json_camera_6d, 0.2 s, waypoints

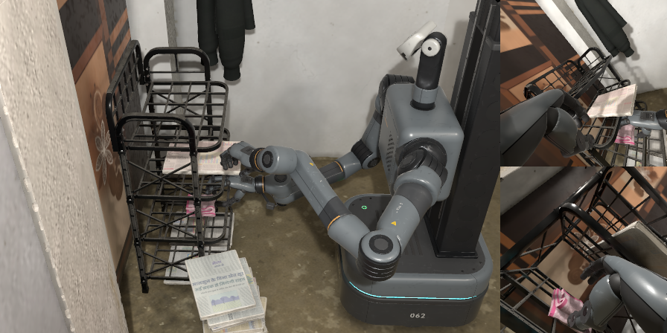R -110 104 1950, -75 51 43, -67 -61 -43, 66, tips 17 7 124, 27 89 125, 6 91 125, -16 90 121. L -34 4 1652, -28 54 79, 60 74 -29, 24, tips 17 -27 123, 25 -67 125, 6 -67 125, -14 -67 121. Camera 1544, -1 -80 -59
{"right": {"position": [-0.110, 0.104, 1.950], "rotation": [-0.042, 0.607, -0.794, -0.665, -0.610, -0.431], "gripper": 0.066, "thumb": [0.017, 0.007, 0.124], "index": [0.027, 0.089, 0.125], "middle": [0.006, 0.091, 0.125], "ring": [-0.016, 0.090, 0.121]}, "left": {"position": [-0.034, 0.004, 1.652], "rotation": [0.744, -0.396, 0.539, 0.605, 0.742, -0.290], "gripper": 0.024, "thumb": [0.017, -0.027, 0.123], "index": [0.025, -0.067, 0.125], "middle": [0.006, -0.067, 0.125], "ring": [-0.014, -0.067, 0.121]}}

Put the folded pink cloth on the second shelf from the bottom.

{"right": {"position": [-0.112, 0.107, 1.951], "rotation": [-0.041, 0.602, -0.797, -0.677, -0.604, -0.421], "gripper": 0.043, "thumb": [0.017, 0.021, 0.124], "index": [0.026, 0.078, 0.125], "middle": [0.006, 0.079, 0.125], "ring": [-0.015, 0.078, 0.121]}, "left": {"position": [-0.034, 0.004, 1.652], "rotation": [0.744, -0.396, 0.539, 0.605, 0.742, -0.290], "gripper": 0.024, "thumb": [0.017, -0.027, 0.123], "index": [0.025, -0.067, 0.125], "middle": [0.006, -0.068, 0.124], "ring": [-0.014, -0.067, 0.121]}}
